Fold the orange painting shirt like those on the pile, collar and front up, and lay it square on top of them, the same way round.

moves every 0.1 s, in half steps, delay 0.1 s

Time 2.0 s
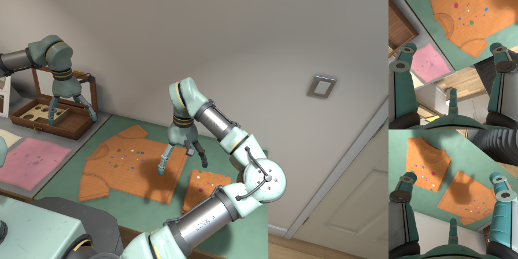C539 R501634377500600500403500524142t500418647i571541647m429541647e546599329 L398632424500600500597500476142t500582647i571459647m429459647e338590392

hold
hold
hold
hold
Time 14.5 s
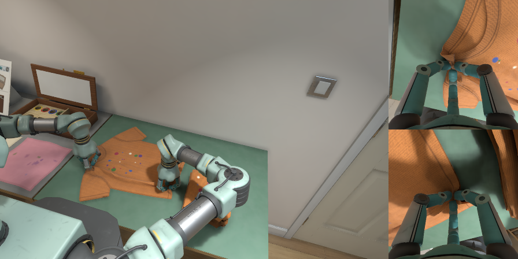C539 R489701397500600500527500404005t500489643i509504643m491506643e539629348 L400701420500600500570500572004t500510643i509494644m492494643e333639398

Rt500516491i479489485m522487484 L501504496t500488494i483511488m516511489
R497504498t500517490i478488484m523486483 L501504496t500485492i481513485m518513486
L502504497t500483490i480514483m519514484
Li479514483
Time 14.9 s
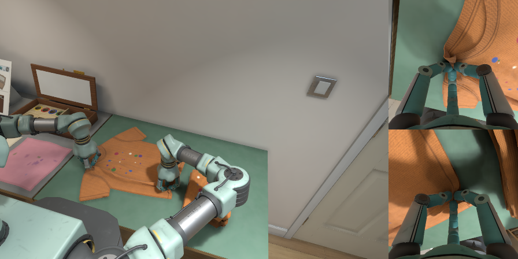C539 R489701397500600500527500404004t500490643i508504643m491506643e538629348 L400701420500600500570500572001t500509643i506494643m495495642e333639398

R497506498t500517490i478488483 L502504497t500483490i479515483m519514484
R497504498 L502504497
L502506497
R497504498
hold
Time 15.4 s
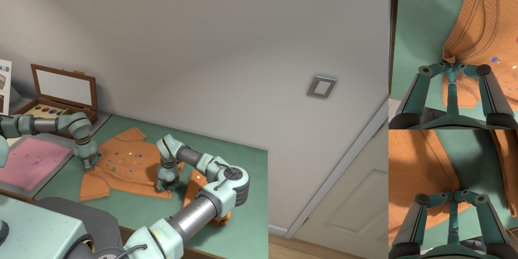C539 R489701397500600500527500404004t500490643i508504643m491506643e538629348 L401701420500600500570500572000t500509643i506494643m495495642e334639398

L499504497
R498506499
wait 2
R498500499 L501498498
R498494499 L500494500
R500488500 L500488500
R499480502m523486482 L500482500500502500500
R501470503 L501472503i479515482m520514483
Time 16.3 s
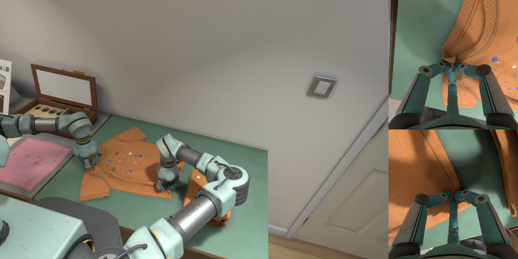C539 R489700397500600499527499404004t500490643i508504643m491506644e538628348 L401700420500600500570500572000t500509643i506494643m495495643e334638398

R499462504 L501464503
R501458506 L501458506
R502456508 L503456507
R502456508 L502456508
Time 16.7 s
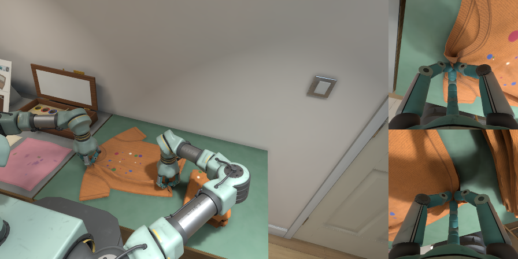C539 R489695398500600500527500404004t500490643i508504643m491506643e538624349 L401695421500600500570500571000t500509643i506494643m495495643e334635399

R502454508 L503454509
R502452508 L503450509
R504446512 L504446512
R504442515 L503444514
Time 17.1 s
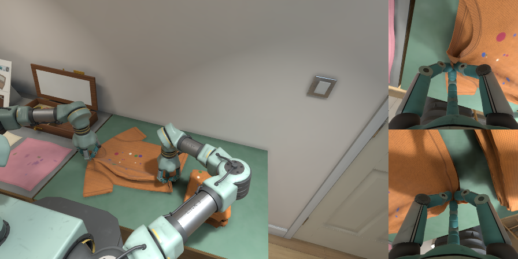C539 R489689399500600500527500404004t500490643i508504643m491506643e538621349 L402689422500600500570500571000t500509643i506494643m495495643e335631399

R504442515 L503442517
R503442517 L504442515
R503442517 L506440516
R504440515 L506440516
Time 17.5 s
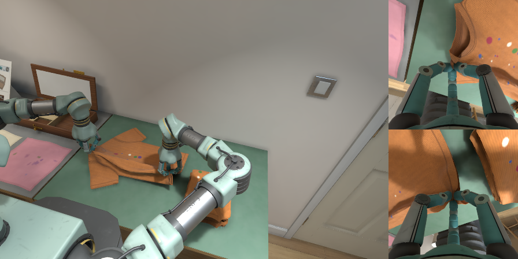C539 R490680402500600500527500404004t500490643i508504643m491506643e536616349 L402680425500600500570500571000t500509643i506494643m495495642e336625400

R504440515 L504440515
R504440515 L503440517
R503442517 L503444517
R503450514 L503450514
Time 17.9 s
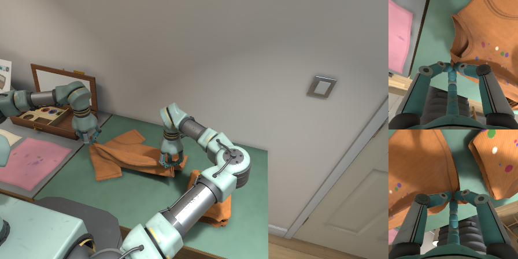C539 R491670405500600500527500404004t500490643i508504643m491506643e534609350 L403670428500600500570500571000t500509643i506494643m495495642e339617400

R504460512 L503460509
R502468508 L502466508
R502470508 L502470508
R503472507 L502472508
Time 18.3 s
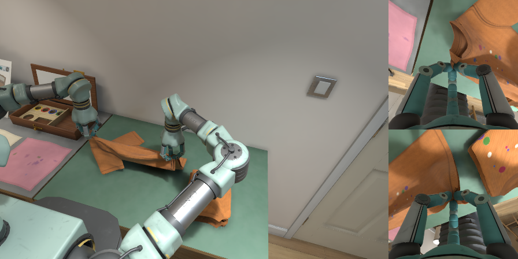C539 R492664408500600500527500404004t500490643i508504643m491506643e533606350 L404664430500600500570500571000t500509643i506494643m495495642e340614400

R503472507 L503474507
L502478504
L502486501
R500494500
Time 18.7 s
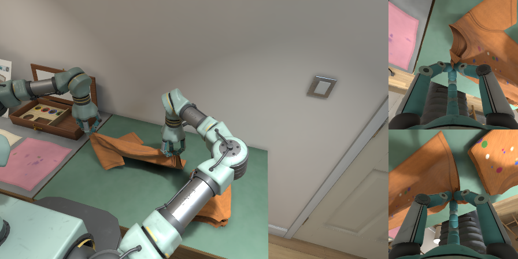C539 R492660409500600500527500404004t500490643i508504643m491506643e532603351 L404660432500600500570500571000t500509643i506494643m495495642e342611400

hold
hold
hold
hold
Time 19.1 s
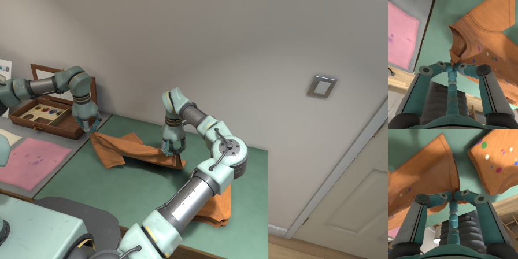C539 R492660409500600500527500404004t500490643i508504643m491506643e531603351 L404660432500600500570500571000t500509643i506494643m495495642e342611400

hold
R501496496
R499496494 L498496496
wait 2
R499496497
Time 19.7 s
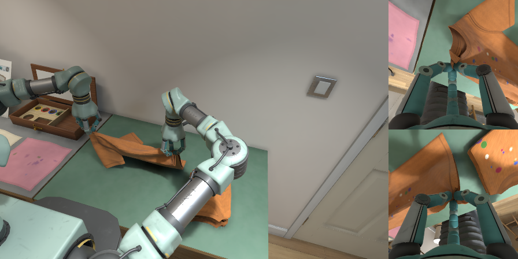C539 R492660409500600500527500404004t500490643i508504643m491506643e532603350 L404660432500600500570500571000t500509643i506494643m495495642e341611400

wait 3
R499488494 L499488494500498500500
R498480492503500499500 L498480492
R496470488 L496470488t500482489
R494464484 L496462485
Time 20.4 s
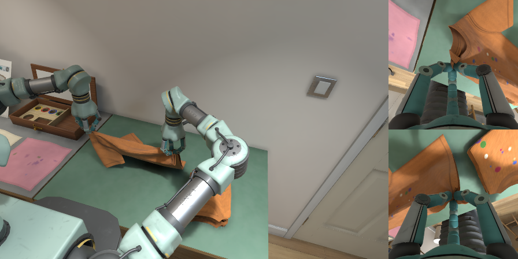C539 R492658408500600500527500404004t500490643i508504643m491506643e532602350 L404658431500600500570500572000t500509643i506494643m495495642e341610400

R493458481500500500500 L493458481
R493454478 L493454478
R491450477 L491450477
R489446473 L489446473
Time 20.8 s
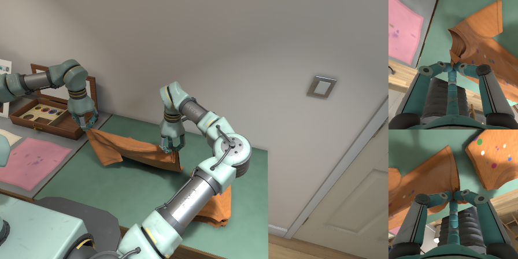C539 R491651406500600501527500404004t500490643i508504643m491506643e532598348 L403651428500600500570500572000t500509643i506494643m495495642e340605398

R488444471 L488444471
R488442468 L488442468
R486440464 L487440465
R485440461 L485440461
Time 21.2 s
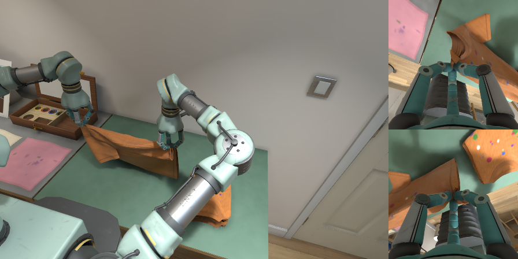C539 R489644402500600501527501404004t500490643i508504643m491506643e532594346 L401644424500600500570500572000t500509643i506494643m495495642e339601397

R485440458 L485440458
R484442456 L484440456
R483440453 L483440453e488472485
R481440449 L481440449
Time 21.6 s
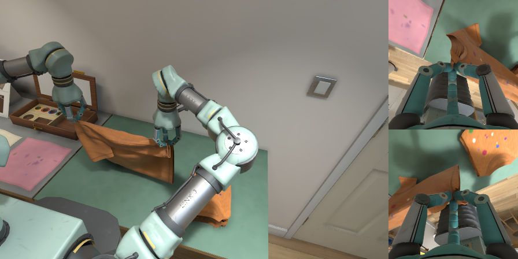C539 R486633395500600501527501404004t500490643i508504643m491506643e532587342 L398633417500600500570500572000t500509643i506494643m495495642e335594393

R480440448 L481440446
R477442444 L477442444
R477446441 L479446442
R478450439 L478450439
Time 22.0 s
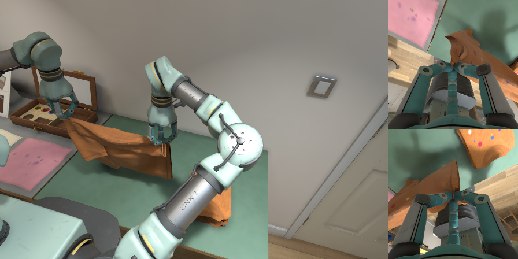C539 R483624386500600501527501404004t500490643i508504643m491506643e532581337 L395624409500600500570500572000t500509643i506494643m495495642e332589389

R478456439 L478456439
R478464439 L478462439
R478470439 L480470441
R480474441 L480474441
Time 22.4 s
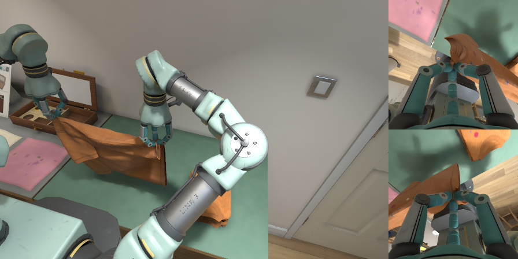C539 R479618377500600501527501404004t500490643i508504643m491506643e532578334 L392618399500600500570500572000t500509643i506494643m495495642e328586386

R481478442 L481478442
R481482442 L481482442
R483486443 L483484443
R483488446 L482488447
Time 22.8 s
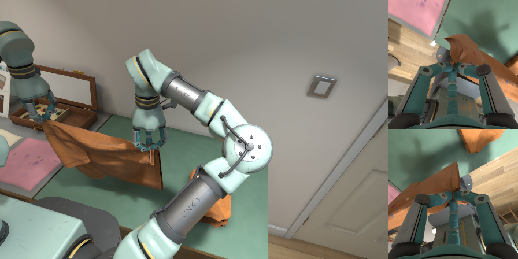C539 R476616368500600501527501404004t500490643i508504643m491506643e533576331 L389615391500600500570500572000t500509643i506494643m495495642e325585383

R485490451 L485490451
R487492455 L487492455
R488494461 L488492461
R491496467 L491494467
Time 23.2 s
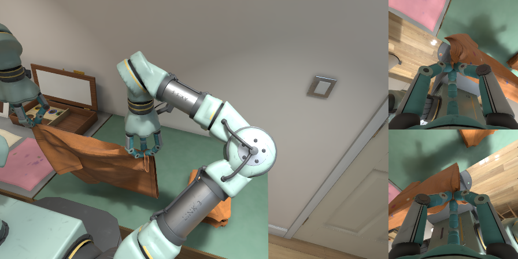C539 R474614361500600501527501404004t500490643i508504643m491506643e533576329 L386614384500600500570500572000t500509643i506494643m495495642e323585382

R494496477 L494496477
hold
hold
hold
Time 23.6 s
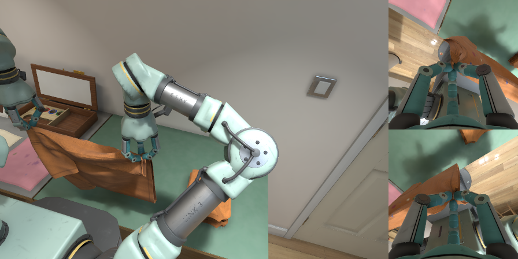C539 R473614358500600500527500404004t500490643i508504643m491506643e534576329 L386614381500600500570500572000t500509643i506494643m495495642e322585382

hold
hold
hold
hold
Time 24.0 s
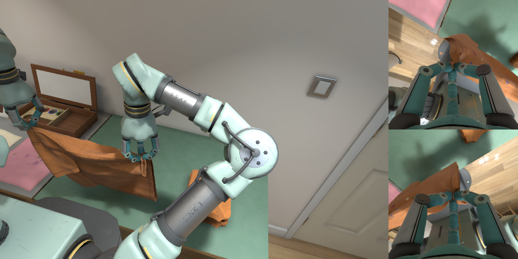C539 R473614358500600500527500404004t500490643i508504643m491506643e534576329 L386614381500600500570500572000t500509643i506494643m495495642e322585382

hold
hold
hold
hold
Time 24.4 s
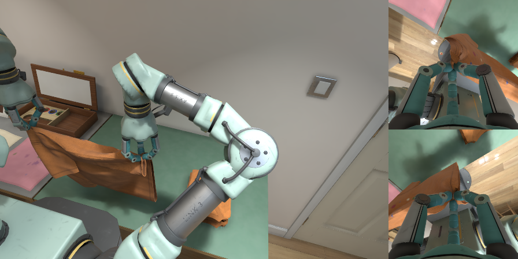C539 R473614358500600500527500404004t500490643i508504643m491506643e534576329 L386614381500600500570500572000t500509643i506494643m495495642e322585382

hold
hold
hold
hold
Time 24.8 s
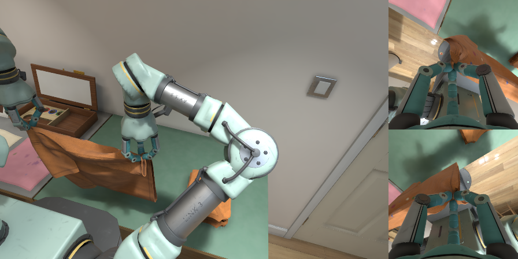C539 R473614358500600500527500404004t500490643i508504643m491506643e534576329 L386614381500600500570500572000t500509643i506494643m495495642e322585382

hold
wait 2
R498504492 L498504492
R497512486 L497510486
R497518483 L497518483
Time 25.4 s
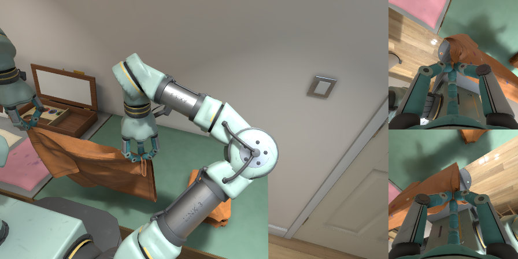C539 R473615358500600500527500404004t500490643i508504643m491506643e534576329 L386614381500600500570500572000t500509643i506494643m495495642e322585382

R497524483 L497522483
R496528488 L497528486
R498532492 L498532492
R498536499 L499536497
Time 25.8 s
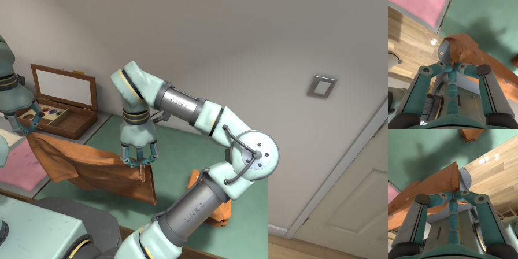C539 R473618356500600500527500404004t500490643i508504643m491506643e535578329 L385618379500600500570500572000t500509643i506494643m495495642e322587383

R499540504 L502540504
R502540511 L502540511
R505540518 L505540518
R508536527 L507538526
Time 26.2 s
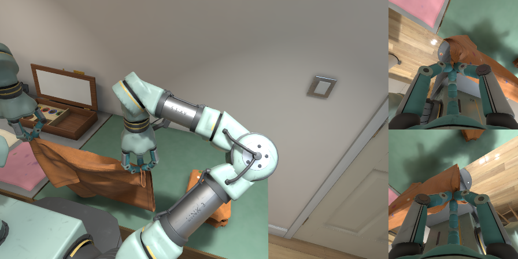C539 R473625357500600500527500404004t500490643i508504643m491506643e536582332 L385625380500600500570500572000t500509643i506494643m495495642e321593385

R509536533 L509536533
R512536539 L509536540
R513538545 L512536544
R512538547 L512540547
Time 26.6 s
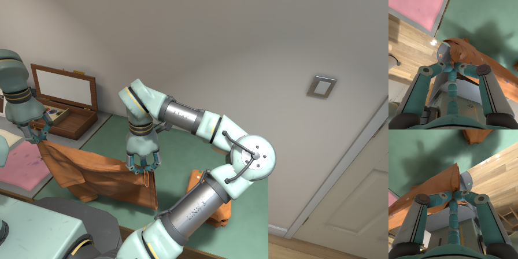C539 R475631363500600500527500404004t500490643i508504643m491506643e537586334 L387631385500600500570500572000t500509643i506494643m495495642e321597387

R512540547 L512540547
R512542544 L512544547
R512544547503500499500 L510544546503500499500
R512546547 L512546547
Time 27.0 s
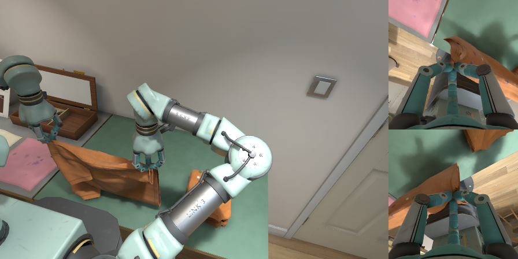C539 R476637370500600500527500404004t500490643i508504643m491506643e537589337 L389637392500600499570500572000t500509643i506494643m495495642e322600389

R512546547 L512546547
R514546548503500499500 L512546547503500499500
R513546549503500499500 L513546549504500501500
R513548549506500499500 L513548549
